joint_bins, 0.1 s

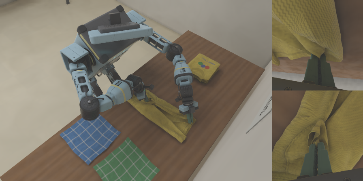R joints 125 33 -97 125 68 -67 52, 456 -38 832, 30 30 -91, 71 -70 0, 4. L joints 115 11 -89 56 -112 53 -151, 755 43 803, 53 -22 -82, 38 93 -1, 3. Torso joints 315. Base. Camera 879 -669 1903, -39 47 -79, 74 67 4

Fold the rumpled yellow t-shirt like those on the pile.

127 128 128 127 127 129 127 0 128 128 128 129 127 128 129 13 128 128 128 128
